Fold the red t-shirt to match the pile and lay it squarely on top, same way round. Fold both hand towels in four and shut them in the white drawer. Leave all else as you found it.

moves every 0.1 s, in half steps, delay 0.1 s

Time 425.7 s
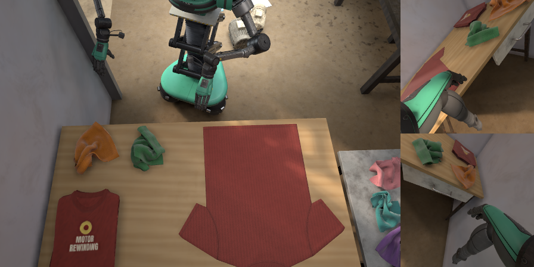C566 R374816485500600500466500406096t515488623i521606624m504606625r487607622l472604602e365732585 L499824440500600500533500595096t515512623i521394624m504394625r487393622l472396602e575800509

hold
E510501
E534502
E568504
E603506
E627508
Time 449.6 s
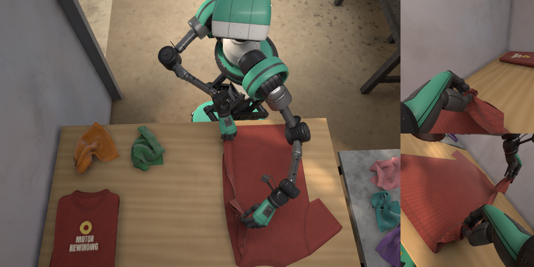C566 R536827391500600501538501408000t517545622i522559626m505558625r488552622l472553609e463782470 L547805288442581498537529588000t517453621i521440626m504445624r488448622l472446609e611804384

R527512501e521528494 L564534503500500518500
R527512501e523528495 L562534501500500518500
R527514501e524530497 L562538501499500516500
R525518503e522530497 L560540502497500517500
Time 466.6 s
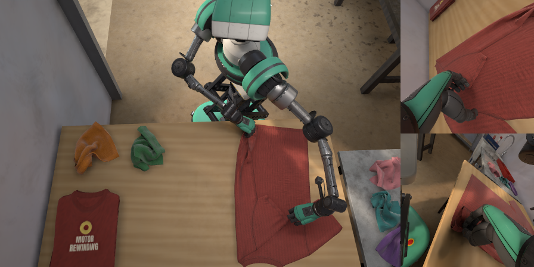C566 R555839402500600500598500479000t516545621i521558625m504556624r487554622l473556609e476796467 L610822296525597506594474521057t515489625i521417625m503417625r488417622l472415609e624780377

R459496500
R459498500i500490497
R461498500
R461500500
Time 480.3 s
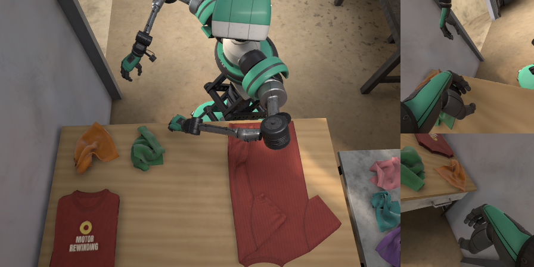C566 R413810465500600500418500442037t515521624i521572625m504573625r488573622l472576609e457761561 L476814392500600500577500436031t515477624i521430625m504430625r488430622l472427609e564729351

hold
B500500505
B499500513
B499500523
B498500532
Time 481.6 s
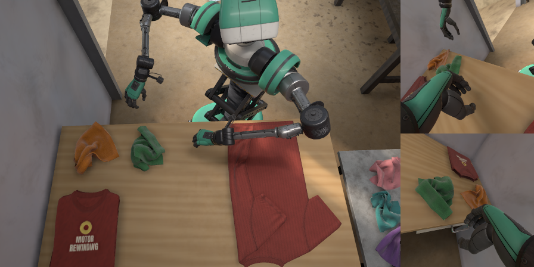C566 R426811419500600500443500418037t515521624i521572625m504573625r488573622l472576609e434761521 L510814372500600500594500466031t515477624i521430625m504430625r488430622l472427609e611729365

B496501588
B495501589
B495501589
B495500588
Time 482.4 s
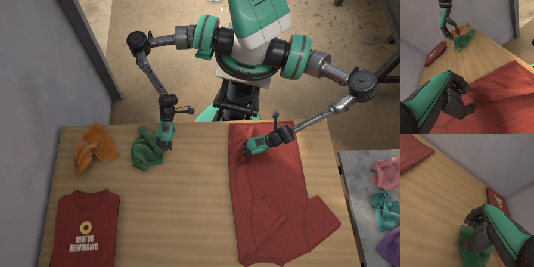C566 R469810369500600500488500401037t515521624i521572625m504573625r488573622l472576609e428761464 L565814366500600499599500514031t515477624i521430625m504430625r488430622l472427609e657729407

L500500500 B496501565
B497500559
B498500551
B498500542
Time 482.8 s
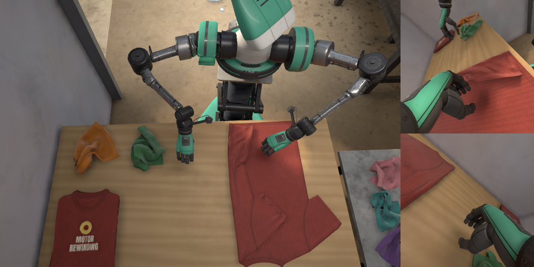C566 R490810356500600500506500400037t515521624i521572625m504573625r488573622l472576609e433761443 L586814371500600499595500531031t515477624i521430625m504430625r488430622l472427609e668729426

B498501532
B498500522
B499500512
B500500506
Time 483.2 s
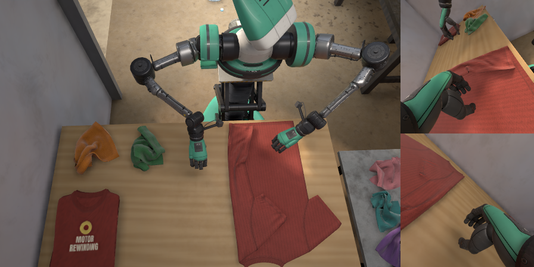C566 R501810352500600500514500401037t515521624i521572625m504573625r488573622l472576609e436761436 L595814374500600499592500539031t515477624i521430625m504430625r488430622l472427609e672729434

B501500509
B501500517
B501500528
B502501538
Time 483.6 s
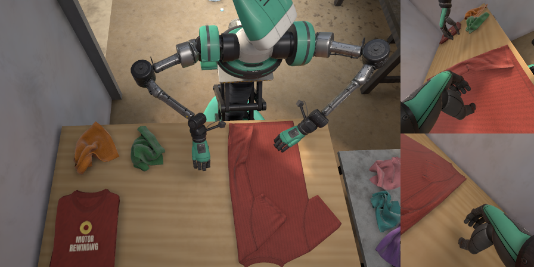C566 R505811350500600500517500401037t515521624i521572625m504573625r488573622l472576609e438761430 L598814375500600500591500542031t515477624i521430625m504430625r488430622l472427609e674729439

B502501547
B503501555
B503501563
B503501570
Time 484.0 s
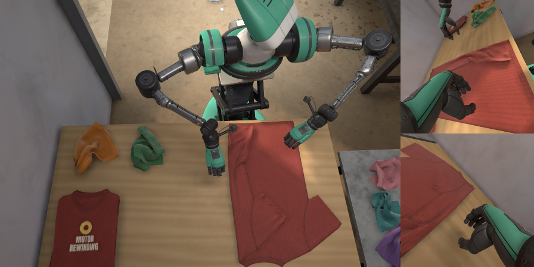C566 R523810343500600500530500405037t515521624i521572625m504573625r488573622l472576609e447761412 L612814380500600499584500554031t515477624i521430625m504430625r488430622l472427609e679729455

B503501576
B504501581
B504501585
B504501588
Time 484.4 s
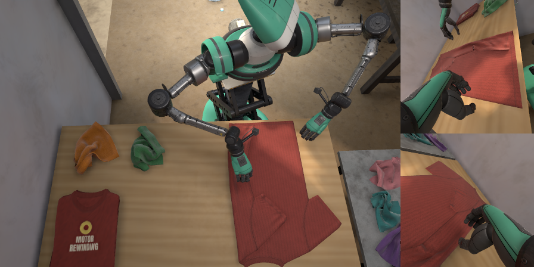C566 R554810337500600500550500413037t515521624i521572625m504573625r488573622l472576609e465761388 L633814393500600499571500570031t515477624i521430625m504430625r488430622l472427609e682729481

B504501589
B505501589
B504502588
B504502587
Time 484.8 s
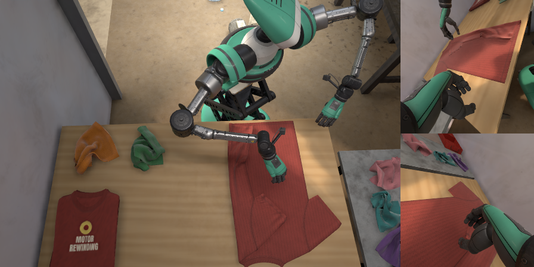C566 R589810339500600500569500428037t515521624i521572625m504573625r488573622l472576609e491761367 L652814412500600500552500586031t515477624i521430625m504430625r488430622l472427609e678729510

B504501584
B504501579
B503501573
B503501566
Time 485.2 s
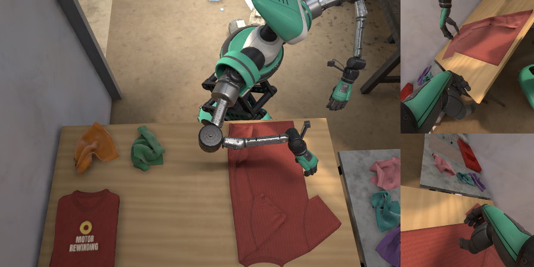C566 R621810348500600500584500446037t515521624i521572625m504573625r488573622l472576609e518761353 L666814434500600500531500595031t515477624i521430625m504430625r488430622l472427609e669729534

B503500560
B503501552
B502501543
B501501533
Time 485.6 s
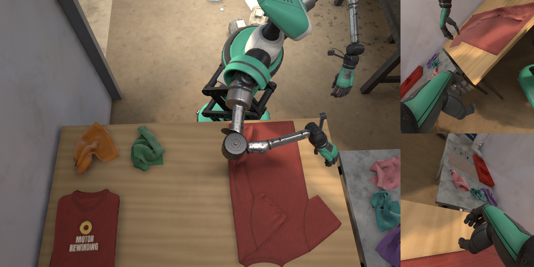C566 R641810359500600500592500460037t515521624i521572625m504573625r488573622l472576609e538761348 L672814451500600500515500599031t515477624i521430625m504430625r488430622l472427609e660729549

B501500524
B501500514
hold
hold
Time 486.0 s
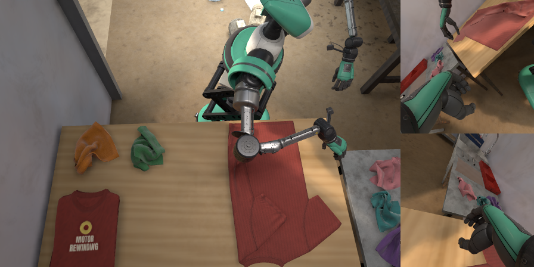C566 R649810364500600500594500466037t515521624i521572625m504573625r488573622l472576609e544761346 L673814457501600500509500600031t515477624i521430625m504430625r488430622l472427609e657729554

hold
hold
E499500
E488500
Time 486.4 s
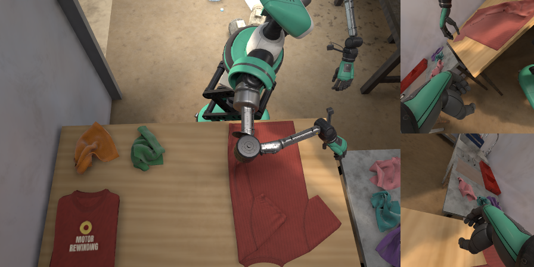C566 R648810364500600500594500465037t515521624i521572625m504573625r488573622l472576609e544761346 L673814457501600500509500600031t515477624i521430625m504430625r488430622l472427609e657729553

E466500
E435500
E402500
E373500
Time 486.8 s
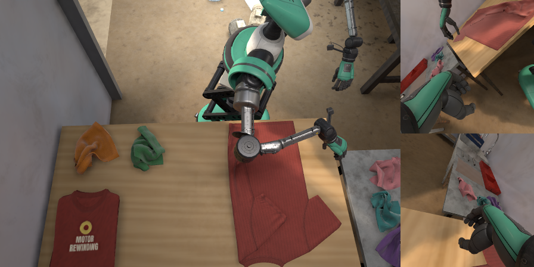C566 R648810364500600500594500465037t515521624i521572625m504573625r488573622l472576609e544761346 L673814457501600500509500600031t515477624i521430625m504430625r488430622l472427609e657729553

E350500
E335500
E328500
E331500
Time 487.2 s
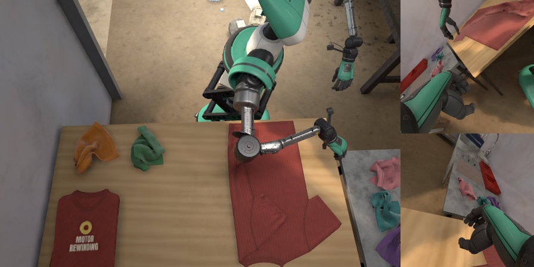C566 R648810364500600500594500465037t515521624i521572625m504573625r488573622l472576609e544761346 L673814457501600500509500600031t515477624i521430625m504430625r488430622l472427609e657729553

E343500
E364500
E392500
E426500
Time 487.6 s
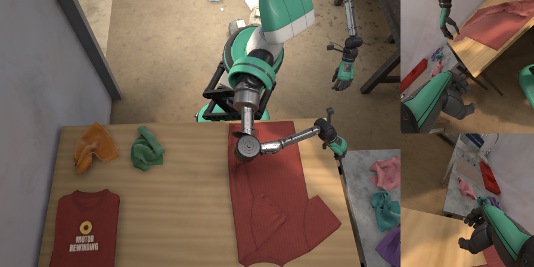C566 R648810364500600500594500465037t515521624i521572625m504573625r488573622l472576609e544761346 L673814457501600500509500600031t515477624i521430625m504430625r488430622l472427609e657729553

hold
hold
hold
hold
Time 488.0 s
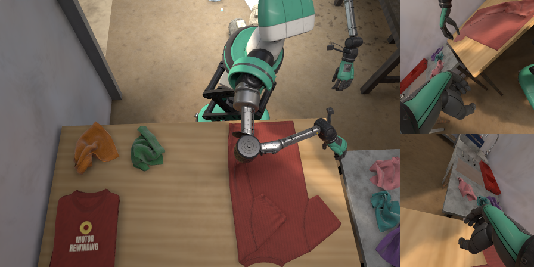C566 R648810364500600500594500465037t515521624i521572625m504573625r488573622l472576609e544761346 L673814457501600500509500600031t515477624i521430625m504430625r488430622l472427609e657729553

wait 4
L504498502500496500500
L510494507497492501500
L519488512494486504500
L527482518491478505500e482504532
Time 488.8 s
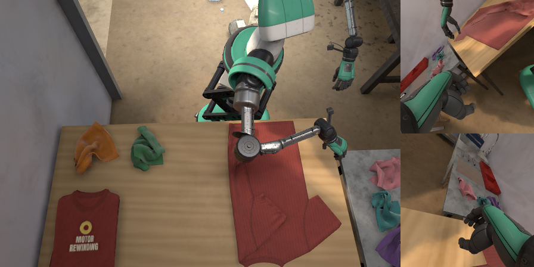C566 R648811364500600500594500465037t515521624i521572625m504573625r488573622l472576609e544761346 L675814458500600499506501600031t515477624i521430625m504430625r488430622l472427609e656730556

L536478524489472506500e477500534
L543472527483466508500e472502540
L546468530480460511500e467508547
L549464534477456514500e463516552
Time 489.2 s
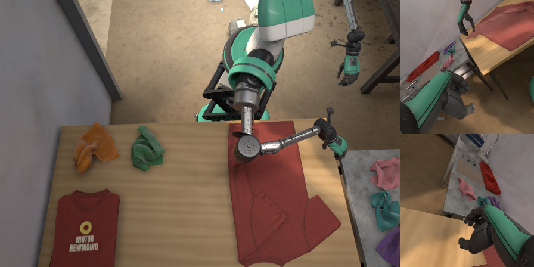C566 R648810364500600500594500465037t515521624i521572625m504573625r488573622l472576609e544761346 L682809462496599489485511598031t515477624i521430625m504430625r488430622l472427609e651731564

L550464536471454516500e460526555
L551462539468454519500e457536556
L548466540465456520500e458550554
L545472538465458522500e456562553
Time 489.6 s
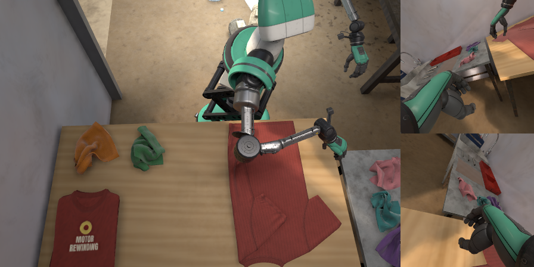C566 R648811364500600500594500465037t515521624i521572625m504573625r488573622l472576609e544761346 L692802469491594467454526585031t515477624i521430625m504430625r488430622l472427609e642738575

L537484535465466522500e462576543
L525498528467476521500e466594533
L512514514471490518500e472606521
L493530495475504513500e486616503
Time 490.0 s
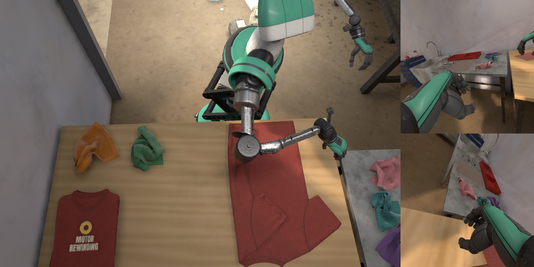C566 R648810364500600500594500465037t515521624i521572625m504573625r488573622l472576609e544761346 L698799475488581443433535565031t515477624i521430625m504430625r488430622l472427609e635756582

L476542468478516510500e498622484
L460534435481528505500e511620463
L440540411483538504500e522618444
L426526388483548499500e535608423
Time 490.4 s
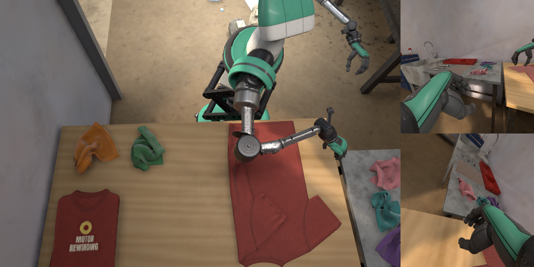C566 R648810364500600500594500465037t515521624i521572625m504573625r488573622l472576609e544761346 L690807464472570435442542570031t515477624i521430625m504430625r488430622l472427609e637780576

L409514370483556493500e544594406
L392504361484562487500e552576392
L376494361486568481500e558556379
L365488367488572473500e559536371
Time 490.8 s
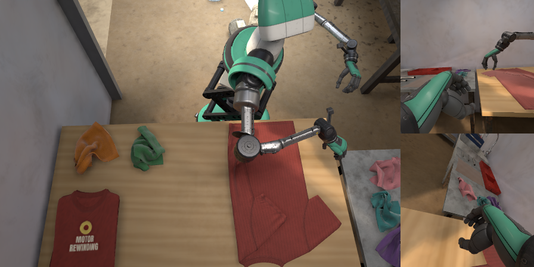C566 R648811364500600500594500465037t515521624i521572625m504573625r488573622l472576609e544761346 L671809440453566442472551581031t515477624i521430625m504430625r488430622l472427609e647796555

L359490382491574466500e559514366
L360496400492574457500e554494368
L369504420493572454500e548476372
L380514440495572450500e540464380
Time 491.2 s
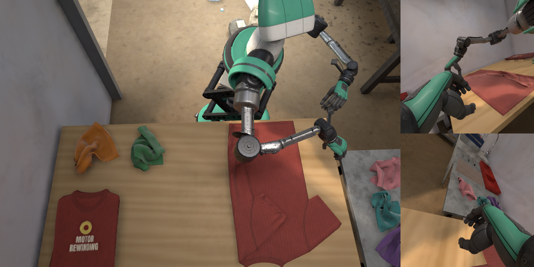C566 R648810364500600500594500465037t515521624i521572625m504573625r488573622l472576609e544761346 L643809418446577465528555578031t515477624i521430625m504430625r488430622l472427609e657796528

L396522458497568451500e532456390
L414528472499564452500e523450399
L433532485501560452500e517446409
L448532493502556455500e510446420
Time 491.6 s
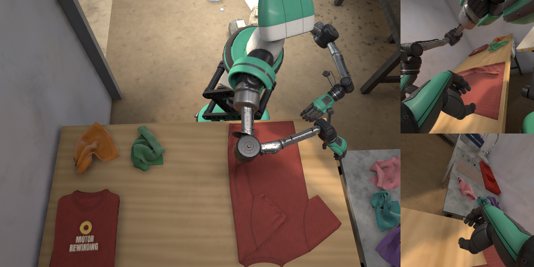C566 R648810364500600500594500465037t515521624i521572625m504573625r488573622l472576609e544761346 L624814410463592487576538552031t515477624i521430625m504430625r488430622l472427609e663787507

L462530497502548460500e505448431
L475526502502542464500e501452442
L485524505502536468500e499458452
L491520505505530474500e497466460
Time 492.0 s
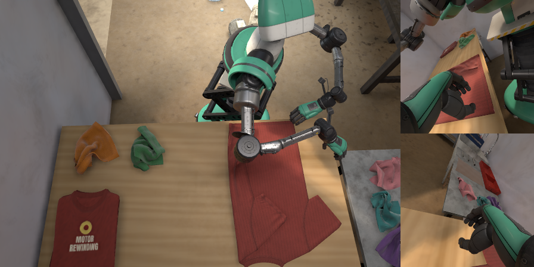C566 R648810364500600500594500465037t515521624i521572625m504573625r488573622l472576609e544761346 L618820411487599497596513523031t515477624i521430625m504430625r488430622l472427609e663777495

L497514503504522480500e497474471
L501508503503514488500e497482481
L501504503500506494500
hold
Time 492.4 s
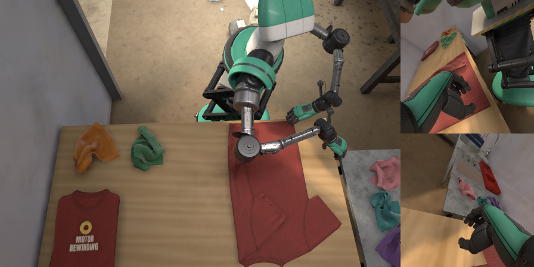C566 R648810364500600500594500465037t515521624i521572625m504573625r488573622l472576609e544761346 L618823411500600500600500510031t515477624i521430625m504430625r488430622l472427609e662773491

hold
L500498500500500500500
hold
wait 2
R501500481500502500500
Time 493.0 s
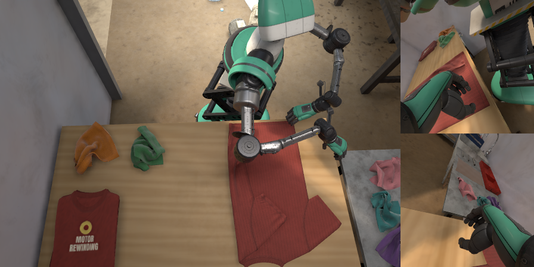C566 R648810364500600500594500465037t515521624i521572625m504573625r488573622l472576609e544761346 L618823411500600500600500510031t515477624i521430625m504430625r488430622l472427609e663773491

R502504460500504500500 L498502499
R504508430500506500500
R506510414500508500500 L498504499
R506510403500510500500 L500504500
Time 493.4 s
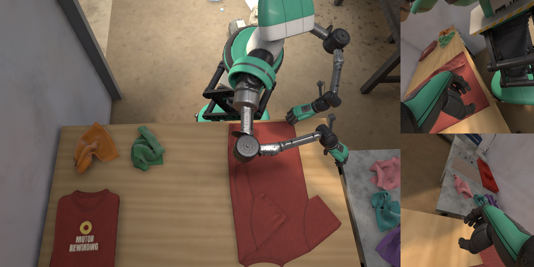C566 R649812352500600500592500462037t515521624i521572625m504573625r488573622l472576609e542761347 L618824411500600500600500510031t515477624i521430625m504430625r488430622l472427609e662773491

R507512401500510500500 L500506500
R507512401500510500500 L500506500
R506512403498512499500 L498506499
R506514403498512499500 L498506499
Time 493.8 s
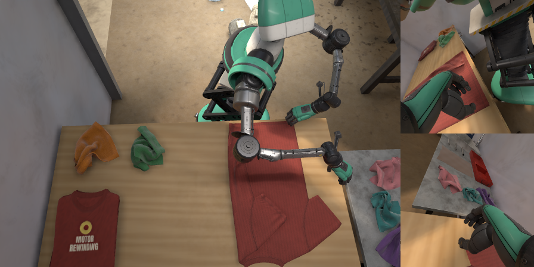C566 R650815332500600500589501455037t515521624i521572625m504573625r488573622l472576609e544762347 L618825411500600500600500510031t515477624i521430625m504430625r488430622l472427609e662774490

R506516403498514499500 L497508501
R506520403500514500500 L497508501
R507524405500516500500 L500510500
R507530407499516497500e535508500 L500514500
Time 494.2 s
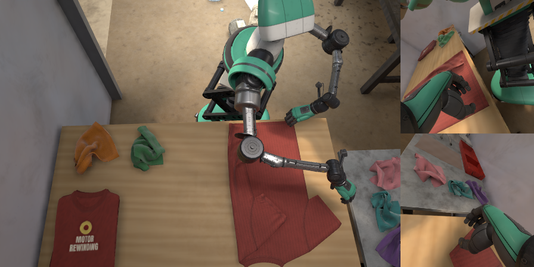C566 R651819313499600501585501447037t515521624i521572625m504573625r488573622l472576609e549764347 L617827411500600500600500510031t515477624i521430625m504430625r488430622l472427609e662775490

R506538409498514499500 L498518499
R504546413498514499500 L498524499
R506554424498512499500 L499526497
R504554445498510499500 L500526500
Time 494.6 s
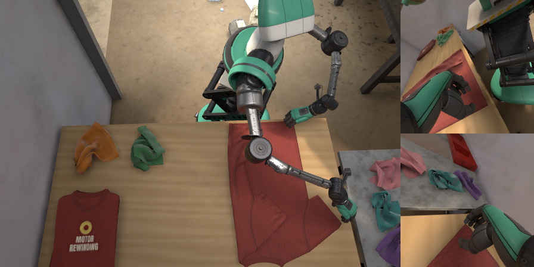C566 R652828296500600501579501439037t515521624i521572625m504573625r488573622l472576609e558767347 L617831411500600500600500510031t515477624i521430625m504430625r488430622l472427609e661777490

R502546468498508499500 L498522499
R501526487
hold
L500500500
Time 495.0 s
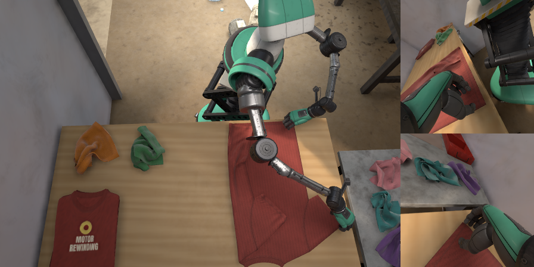C566 R652834291500600500577500437037t515521624i521572625m504573625r488573622l472576609e561770348 L617834411500600500600500510031t515477624i521430625m504430625r488430622l472427609e661778490

hold
hold
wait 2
R502498501
hold
